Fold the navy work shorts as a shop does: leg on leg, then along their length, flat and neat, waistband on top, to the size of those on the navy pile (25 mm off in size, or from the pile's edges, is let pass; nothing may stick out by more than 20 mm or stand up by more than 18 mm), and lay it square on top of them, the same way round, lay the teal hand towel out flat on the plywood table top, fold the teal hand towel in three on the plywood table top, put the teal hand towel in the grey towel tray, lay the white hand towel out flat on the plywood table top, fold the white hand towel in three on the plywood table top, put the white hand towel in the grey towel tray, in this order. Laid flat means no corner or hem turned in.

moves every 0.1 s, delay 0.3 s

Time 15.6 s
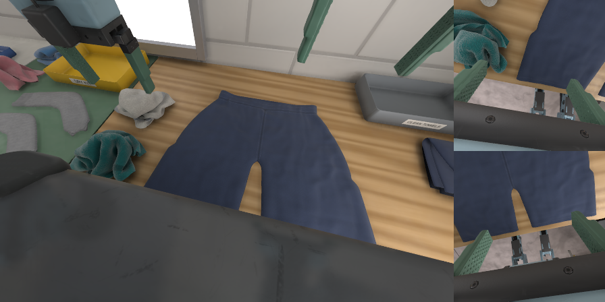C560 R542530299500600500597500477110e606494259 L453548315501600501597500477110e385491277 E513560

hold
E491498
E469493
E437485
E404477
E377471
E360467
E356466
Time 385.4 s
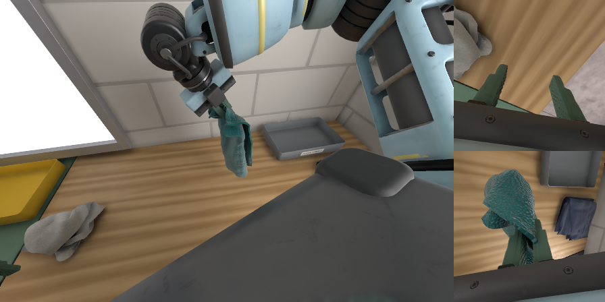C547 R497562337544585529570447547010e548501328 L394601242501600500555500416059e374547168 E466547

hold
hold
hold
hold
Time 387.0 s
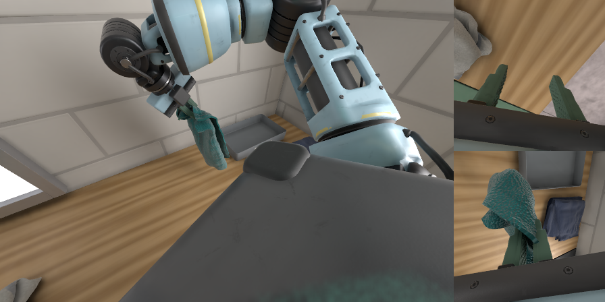C545 R482562351541583538558444560010e534504343 L395602211501600500576500435059e397548134 E450545

R522499528501503497500
R523499529501503498500
R523499529501503498500
R523499528501504497500e515504502
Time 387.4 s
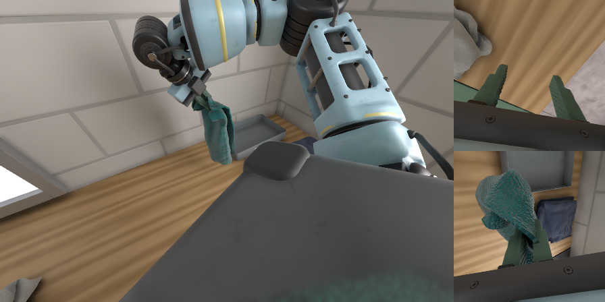C545 R491561364545582536558442557010e542507346 L395602211501600500576500435059e396548134 E450545

R523499528501504497500e512502501
R523499527501503498500
R523499527501503498500
R524501527502503498500
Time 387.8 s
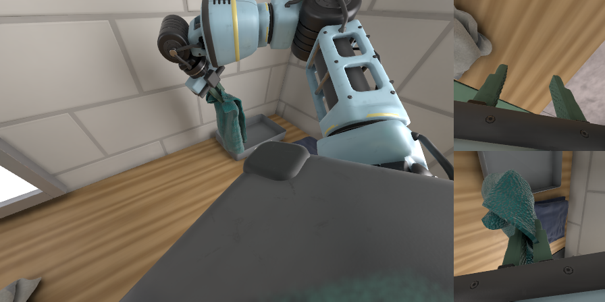C545 R501561376550580534560440554010e550510348 L396602211501600500576500435059e396548134 E450545

R524500528503502498500
R524500528503501499500
R524501527503501499500
R524501527503502499500
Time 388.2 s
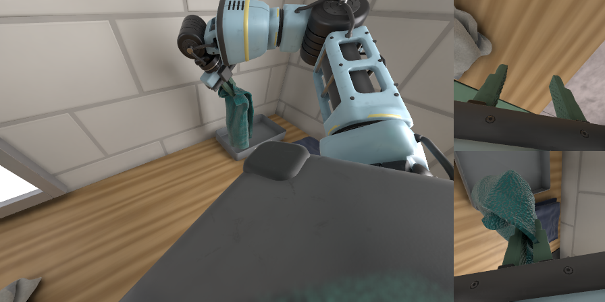C545 R511561388553578533560438551010e556512349 L395602211501600500576500435059e396548134 E450545

R524501527503502498500e510512503
R524501527e510510502
R524502527502501499500e509510502
R525501527503501499500e509510502
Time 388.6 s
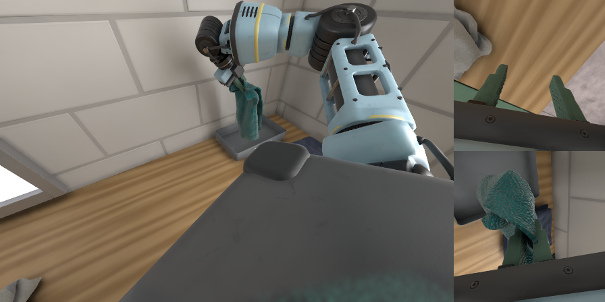C545 R522561400554577534561436547010e562516350 L395602211500600500576500435059e396548134 E450545

R526503526503502498500e509513502
R525502527503502498500e506509501
R525503526503501498500e506506500
R525502526503501499500
